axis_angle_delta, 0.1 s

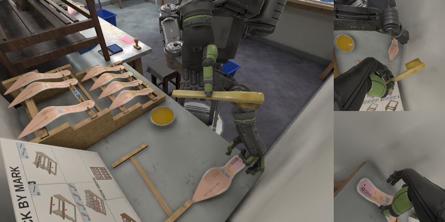R 635 157 868, 32 -25 -91, 59 81 -1, 64, tips 15 7 124, 24 86 125, 6 86 125, -10 40 66, -22 39 59. L 652 6 1157, 92 18 -36, 38 -12 92, 3, tips 16 -41 122, 21 -58 126, 4 -61 125, -13 -61 120, -27 -65 110. Base. Camera 924 -16 1387, -65 -16 -75, -23 97 -1

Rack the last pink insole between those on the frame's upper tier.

right gripper: 6.5; thumb: 0.0 0.0 0.0; index: 0.0 0.0 0.0; middle: 0.0 0.0 0.0; ring: 0.0 0.0 0.0; little: 0.0 0.0 0.0
left position: 0.0 0.0 0.0; gripper: 0.0; thumb: 0.2 -1.8 -0.8; index: -0.2 1.5 -0.6; middle: 0.0 0.1 0.0; ring: 0.1 0.2 -0.1; little: 0.0 0.0 0.0
base: 0.0 0.0 0.0
